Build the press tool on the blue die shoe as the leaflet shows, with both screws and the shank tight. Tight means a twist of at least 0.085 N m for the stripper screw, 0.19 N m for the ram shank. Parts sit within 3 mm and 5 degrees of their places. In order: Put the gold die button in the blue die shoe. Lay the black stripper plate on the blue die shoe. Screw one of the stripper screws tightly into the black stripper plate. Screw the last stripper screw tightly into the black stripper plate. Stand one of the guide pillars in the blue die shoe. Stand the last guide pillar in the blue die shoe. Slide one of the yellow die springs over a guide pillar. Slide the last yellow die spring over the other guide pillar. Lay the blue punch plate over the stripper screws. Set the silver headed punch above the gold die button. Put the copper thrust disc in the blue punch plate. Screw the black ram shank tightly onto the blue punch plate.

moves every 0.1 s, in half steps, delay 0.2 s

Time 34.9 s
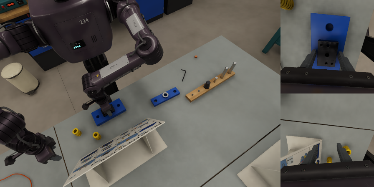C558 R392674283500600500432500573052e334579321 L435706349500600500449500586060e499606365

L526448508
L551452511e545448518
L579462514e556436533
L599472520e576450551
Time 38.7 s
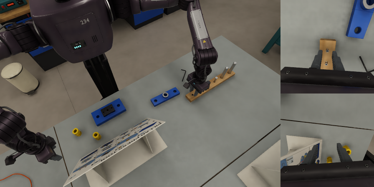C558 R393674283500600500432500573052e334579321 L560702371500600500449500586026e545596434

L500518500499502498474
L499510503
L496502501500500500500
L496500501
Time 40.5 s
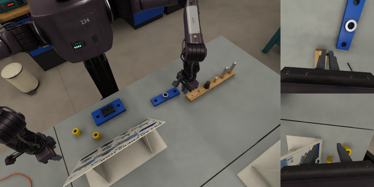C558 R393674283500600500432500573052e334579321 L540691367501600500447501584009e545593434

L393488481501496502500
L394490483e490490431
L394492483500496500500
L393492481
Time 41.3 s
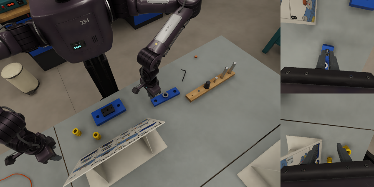C558 R393674283500600500432500573052e334580321 L493687358500600501442500581009e539592405

L394502483e439484407
L396502482500496500500e432502412
L396502482e430512419
L396506482499496503500e427516428
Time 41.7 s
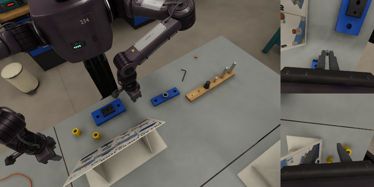C558 R392674283500600500432500573052e334579321 L469687354501600500440500580009e525589384

L394512483499496503500e419516434
L397514484500496500500e405502436
L404518486500496500500e409500448
L417524487498496501500e423514462
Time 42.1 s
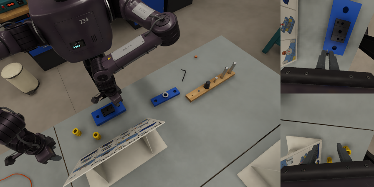C558 R392674283500600500432500573052e334579321 L445689349500600501437500578009e506592368

L442528491
L469528496498498501500
L487516500
hold
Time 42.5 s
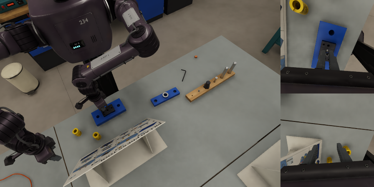C558 R392674283500600500432500573052e334579321 L429695346501600500435500576009e493595362

hold
hold
hold
hold
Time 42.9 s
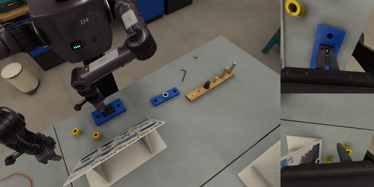C558 R393674283500600500432500573052e334579321 L428696346500600500435500576009e493596362

L503500503
L505500502
hold
hold
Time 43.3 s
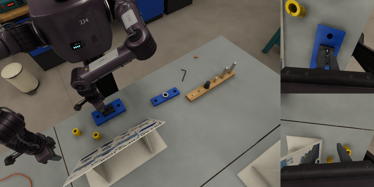C558 R392674283500600500432500573052e334579321 L428697346500600500435500576009e493596362

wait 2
L501500504
L501504504500498500500
L501508504
L501508502
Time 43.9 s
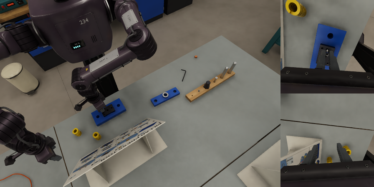C558 R392674283500600500432500573052e334579321 L429697346500600500434500576009e493596362

L501510502
L501510504
L501508504
L501508504
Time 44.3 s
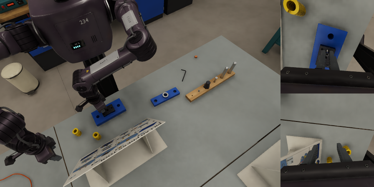C558 R392674283500600500432500573052e334579321 L429699346500600500434500575009e493598362

L501510502
L501510502
L501508504
L501506504
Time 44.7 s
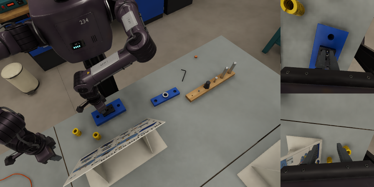C558 R392674283500600500432500573052e334579321 L429702346500600500434500575009e492599362

hold
hold
L501504504500548500500
L501504504502594499500e481468494
L501504504502608499500
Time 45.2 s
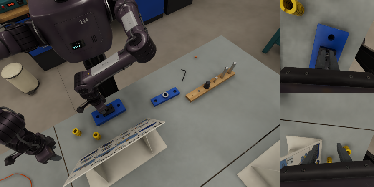C558 R392674283500600500432500573052e334579321 L429702346500600500446500584009e492598362

L501502504500610500500
L501502504500610500500e473464497
L501502504500610500500
L501502504500612500500e480478499
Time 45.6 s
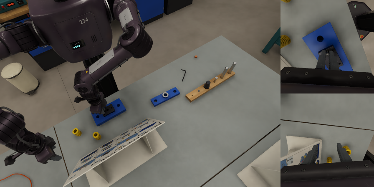C558 R392674283500600500432500573052e334579321 L429702346500600500525500597009e487590361

L501502504500612500500e491496499
L501502504500610500500e496500499
L501502504500610500500e496500499
L501502504500612500500e497504499
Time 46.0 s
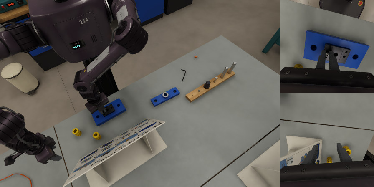C558 R392674283500600500432500573052e334579321 L429702346500600500589500547009e485586361

L501502502500610500500e497504499
L501502502500610500500e497506499
L501502502500612500500e496500499
L501502502500610500500e496500499
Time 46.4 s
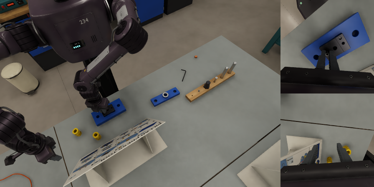C558 R392674283500600500432500573052e334579321 L429702346500600500594500465009e485586361

L501502502500610500500e497508499
L501502502500610500500e497504499
L499502504500610500500e497504499
L499502504500612500500e497508499
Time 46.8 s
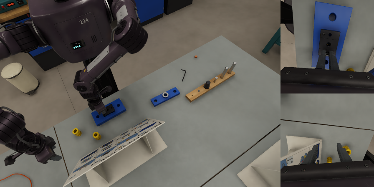C558 R392674283500600500432500573052e334579321 L429702346500600500537500407009e485586361

L499502504502612499500e497504499
L499502504502610499500e497504499
L499502504502610499510
L499502504500612500508
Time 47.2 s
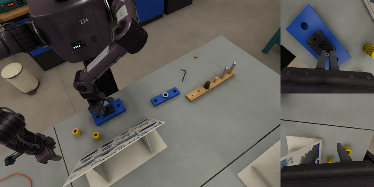C558 R392674283500600500432500573052e334579321 L429702346501600500456500410009e484586361

L499502504500604500500
L501502504502564499500
hold
L501498502500504500500
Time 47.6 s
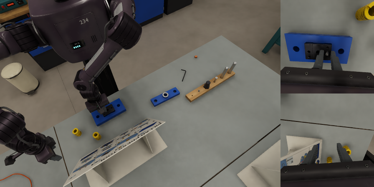C558 R392674283500600500432500573052e334579321 L429703346501600500409501459019e479580361

hold
hold
L501500504
hold
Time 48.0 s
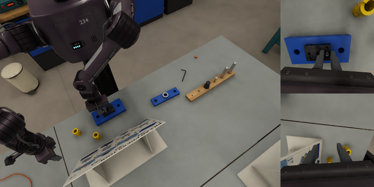C558 R392674283500600500432500573052e334579321 L429703346501600500408501461017e479580361

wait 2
L501498502500454500500
L501498502498410501500
L501498502498396501500
L501498504500394500500
